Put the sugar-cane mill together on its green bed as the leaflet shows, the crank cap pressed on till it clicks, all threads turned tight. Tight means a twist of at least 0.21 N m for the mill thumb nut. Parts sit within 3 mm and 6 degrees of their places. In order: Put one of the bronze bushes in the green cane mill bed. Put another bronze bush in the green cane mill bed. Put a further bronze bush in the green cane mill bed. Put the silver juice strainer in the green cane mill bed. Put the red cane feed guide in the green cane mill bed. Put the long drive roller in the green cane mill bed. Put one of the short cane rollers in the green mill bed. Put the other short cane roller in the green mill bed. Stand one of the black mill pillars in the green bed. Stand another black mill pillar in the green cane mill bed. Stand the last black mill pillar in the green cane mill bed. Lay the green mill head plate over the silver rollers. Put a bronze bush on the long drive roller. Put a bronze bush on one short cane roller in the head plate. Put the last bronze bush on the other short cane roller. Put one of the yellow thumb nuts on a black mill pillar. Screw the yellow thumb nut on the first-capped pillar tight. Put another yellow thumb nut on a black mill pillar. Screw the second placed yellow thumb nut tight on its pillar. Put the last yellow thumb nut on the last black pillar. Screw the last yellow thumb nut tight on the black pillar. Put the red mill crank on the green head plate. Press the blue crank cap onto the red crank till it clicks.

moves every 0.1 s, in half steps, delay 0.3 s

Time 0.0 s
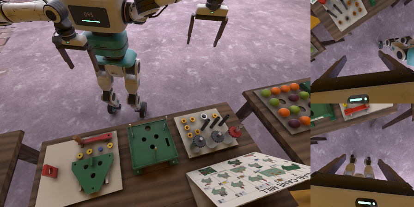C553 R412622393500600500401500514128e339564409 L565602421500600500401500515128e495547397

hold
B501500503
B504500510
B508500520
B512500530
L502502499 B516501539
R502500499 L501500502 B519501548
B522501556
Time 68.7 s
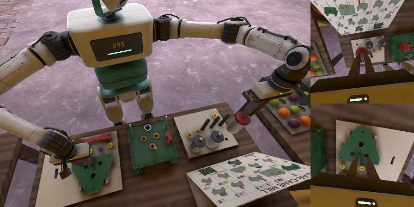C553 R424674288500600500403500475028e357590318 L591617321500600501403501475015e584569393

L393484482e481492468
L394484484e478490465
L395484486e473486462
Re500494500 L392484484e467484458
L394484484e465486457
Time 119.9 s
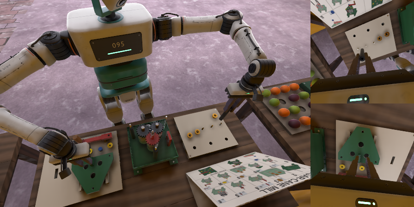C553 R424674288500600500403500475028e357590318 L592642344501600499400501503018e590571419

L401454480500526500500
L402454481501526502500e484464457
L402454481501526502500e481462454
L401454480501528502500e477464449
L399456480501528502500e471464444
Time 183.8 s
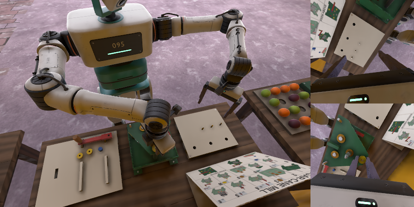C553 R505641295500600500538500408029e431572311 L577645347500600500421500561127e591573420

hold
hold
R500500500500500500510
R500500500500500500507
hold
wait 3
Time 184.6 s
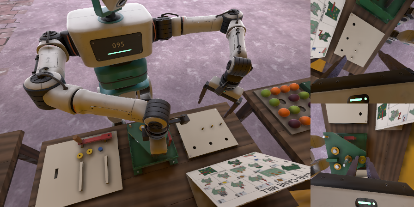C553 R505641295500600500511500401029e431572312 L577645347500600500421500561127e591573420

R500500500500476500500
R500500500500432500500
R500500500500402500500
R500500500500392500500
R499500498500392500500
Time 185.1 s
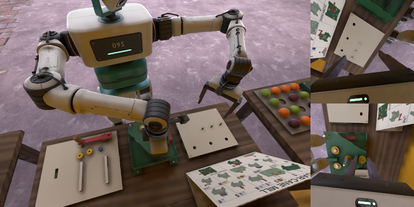C553 R505641295500600500534500406036e431572311 L577645347500600500421500561127e591573420

R500500500500392500500
R500500500499390498500
R500500500499390498500
R500500500498392501500
R500500500498392501500
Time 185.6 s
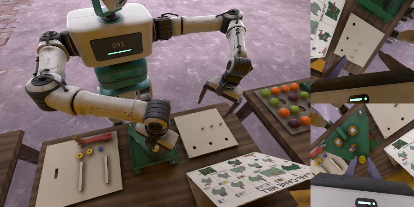C553 R505641295500600501595500470036e431574311 L577645347500600500421500561127e591573420

R500500500500390500500
R500500500500390500500
R500500500499392498500
R500500500499392498500
R500500500500392500500
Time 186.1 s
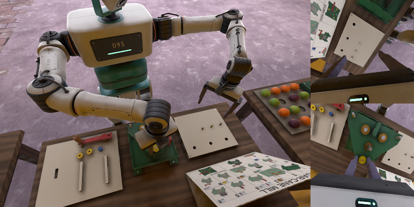C553 R505641295500600500568500574036e431575311 L577645347500600500421500561127e591573420

R500502500500392500500
R500502500500390500500
R500500500500390500500
R500498500500392500500
R500500500500392500500
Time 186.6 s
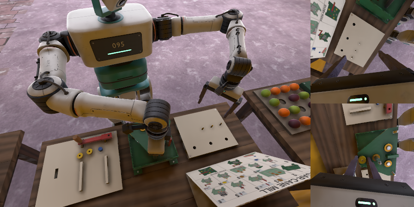C553 R505641295501600500482500598036e431576311 L577645347500600500421500561127e591573420

R500500500498390501500
R500500500498390501500
R500500500500392500500
R500500500502392499500
R500500500500392500500
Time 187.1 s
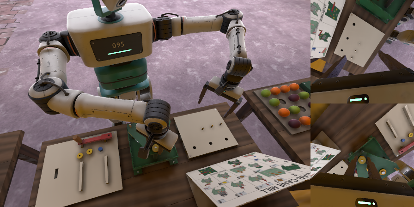C553 R505641295500600500406500535036e431577311 L577645347500600500421500561127e591573420

R500500500500392500500
R500500500500390500500
R500500500500390500500
R500500500500416500500
R500500500500460500500
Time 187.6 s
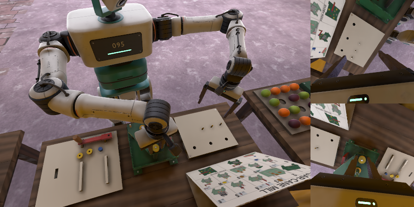C553 R505641295500600501421501438036e431577311 L577645347500600500421500561127e591573420

hold
hold
R500500500498500501464
hold
hold
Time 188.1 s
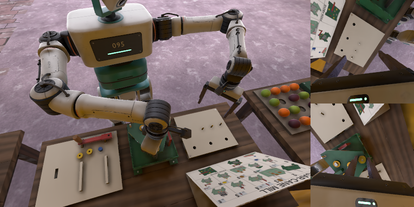C553 R505641295500600501460501409036e432578311 L577645347500600500421500561127e591573420

hold
hold
hold
R500500500500526500500
R500500500500568500500
R500502500500598500500
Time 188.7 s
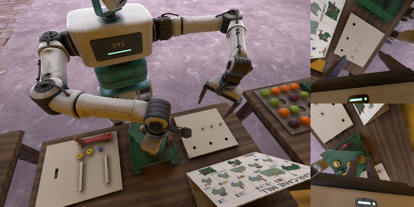C553 R505641295500600500460500408028e432578311 L577645347500600500421500561127e591573420

R500502500500608500500
R500502500502610499500
R500502500502608499500
R499502498500608500500
R499502498500610500500
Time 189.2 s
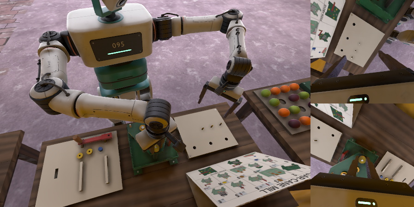C553 R505641295500600500408500460028e432577311 L577645347500600500421500561127e591573420

R499502498500610500500
R499502498500610500500
R499502498500608500500
R500502500500608500500
R498502501500610500500
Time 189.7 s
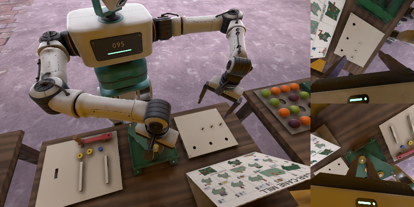C553 R505641295500600500419500558028e432577311 L577645347500600500421500561127e591573420

R498502501500610500500
R498502501500608500500
R498502501502608499500
R498502501502610499500
R498502501500610500500
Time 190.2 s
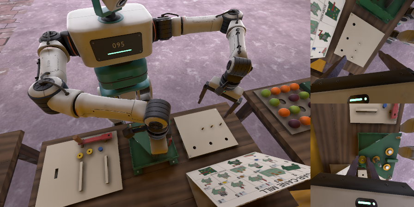C553 R505641295500600500508500600028e431576311 L577645347500600500421500561127e591573420

R498502501502608499500
R498502501502608499500
R498502501502610499500
R498502501502610499500e500490500
R500502500502608499500
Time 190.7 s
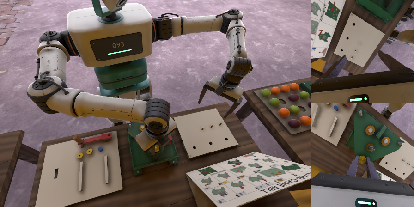C553 R505641295501600500589500545028e431575311 L577645347500600500421500561127e591573420

R500502500500608500500
R500502500500610500500
R500502500502610499500
R500502500502608499500
R500502500503608501500
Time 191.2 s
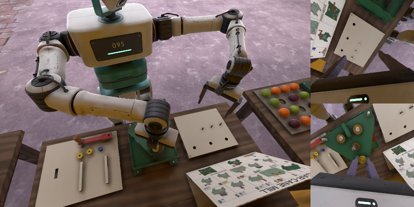C553 R505641295501600500585499447028e431573311 L577645347500600500421500561127e591573420

R500502500503586501500
R500502500500542500500
hold
hold
R500502500500500500510
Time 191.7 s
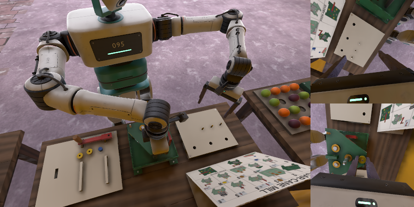C553 R505641295501600500512500401028e431572311 L577645347500600500421500561127e591573420

R500502500500500500508
hold
hold
R500498500500490500500
R500498500500452500500
R500500500500414500500
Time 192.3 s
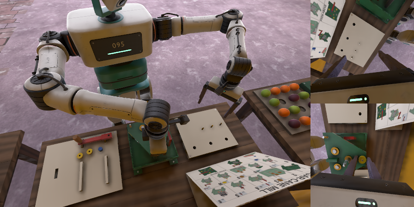C553 R505641295501600500510500401036e431572311 L577645347500600500421500561127e591573420

R499500498500396500500
R500500500500392500500
R500500500500390500500
R500500500500390500500
R500500500500392500500
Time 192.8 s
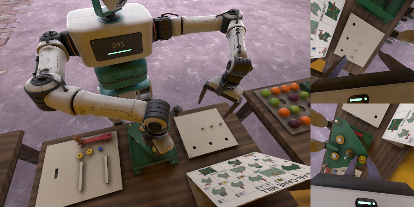C553 R505641295500600500575500434036e431574311 L577645347500600500421500561127e591573420

R500500500499392498500
R502500499499390498500
R502500499497390499500
R501500502498392501500
R500500500500392500500
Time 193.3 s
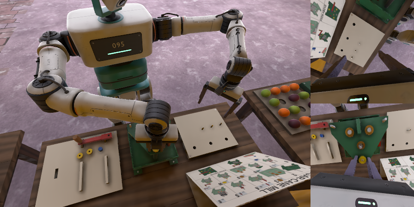C553 R505641295501600501598499520036e431575311 L577645347500600500421500561127e591573420

R500500500500392500500
R500502500500390500500
R500500500500390500500
R500500500500392500500
R500500500500392500500
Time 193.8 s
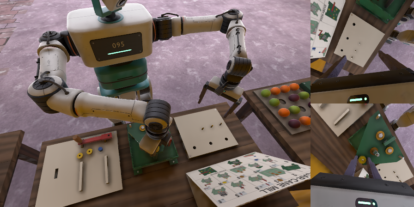C553 R505641295500600500533500594036e431576311 L577645347500600500421500561127e591573420

R500500500500392500500
R500500500500390500500
R500500500500390500500
R500500500500392500500
R500500500499392498500
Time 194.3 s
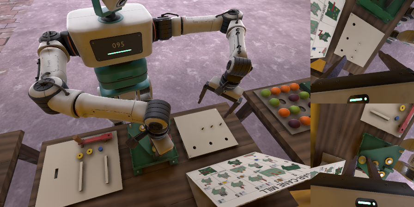C553 R505641295500600500428500570036e431577311 L577645347500600500421500561127e591573420

R500500500499390498500
R500500500500392500500
R500500500500392500500
R500500500500390500500
R500500500498390501500
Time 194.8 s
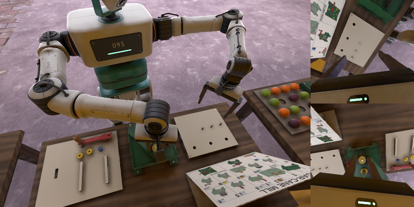C553 R505641295501600500401501485036e431577311 L577645347500600500421500561127e591573420

R500500500498400501500
R500500500500438500500
R500500500500478500500
hold
R500500500500500500464
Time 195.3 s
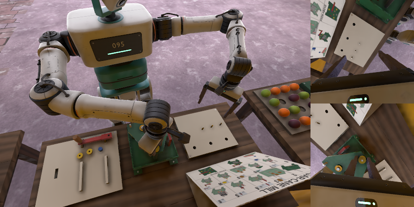C553 R505641295500600500456500410036e431578311 L577645347500600500421500561127e591573420

hold
hold
hold
hold
hold
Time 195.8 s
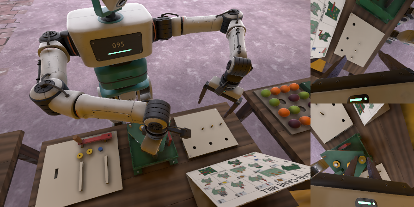C553 R505641295501600501460501409028e431578311 L577645347500600500421500561127e591573420

R500500500500508500500
R500500500500546500500
R500500500500586500500
R500502500500604500500
R500502500501608502500
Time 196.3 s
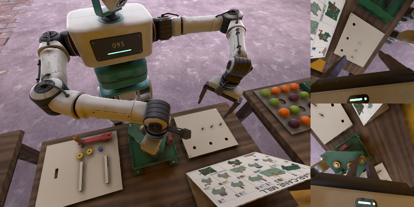C553 R505641295501600500439501421027e431578311 L577645347500600500421500561127e591573420

R500502500501610502500
R500502500500610500500
R500502500500608500500
R500502500500608500500
R500502500500610500500
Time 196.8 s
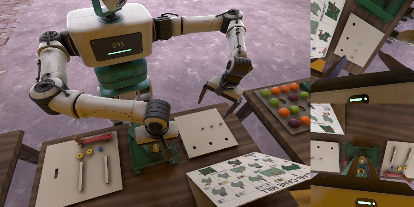C553 R505641295500600500400500500027e431577311 L577645347500600500421500561127e591573420

R500502500502610499500
R500502500502608499500
R500502500502608499500
R500502500502610499500
R500502500502610499500
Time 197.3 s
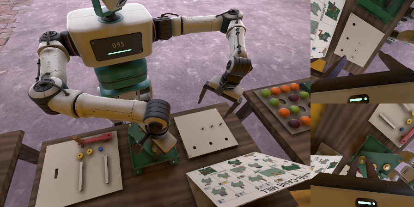C553 R505641295500600500448500586027e431577311 L577645347500600500421500561127e591573420

R500502500502610499500
R500502500502608499500
R500502500502608499500
R500502500502610499500
R500502500502610499500
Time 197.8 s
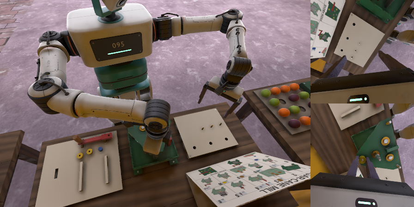C553 R505641295501600500547500588027e431576311 L577645347500600500421500561127e591573420

R500502500502608499500
R500502500502608499500e498492501
R500502500502610499500
R500502500502610499500
R500502500502610499500
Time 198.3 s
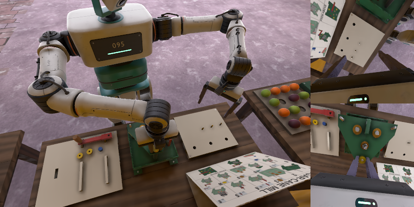C553 R505641295500600500600500506027e431575311 L577645347500600500421500561127e591573420

R500502500502608499500
R500502500502608499500
R500502500502610499500
R500502500500602500500
R500502500500562500500
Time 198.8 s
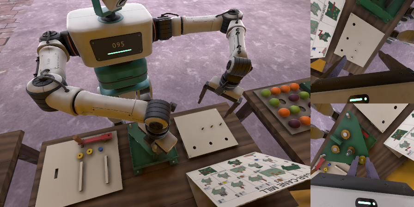C553 R505641295500600500556500417027e432574311 L577645347500600500421500561127e591573420

R500502500500522500500
hold
hold
R500502500500500500510
R500502500500500500509
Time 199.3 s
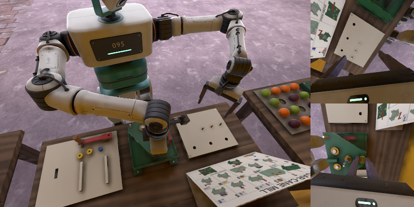C553 R505641295500600500510500401027e432573311 L577645347500600500421500561127e591573420

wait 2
R500500500
hold
R500498500500492500500
R500500500500454500500
R500500500500412500500
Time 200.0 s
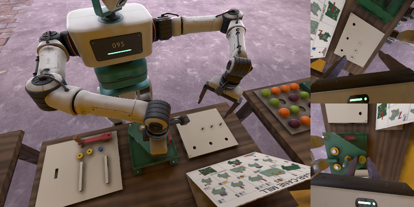C553 R505641295500600500510500401036e432573311 L577645347500600500421500561127e591573420

R500500500500394500500
R500500500499392498500
R500500500499392498500
R499500498500392500500
R499500498500390500500
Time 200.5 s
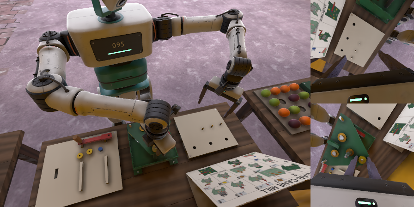C553 R505641295500600500575500434036e431574311 L577645347500600500421500561127e591573420

R500500500500390500500
R500500500498392501500
R500500500499392498500
R501500502499390498500
R500500500500390500500
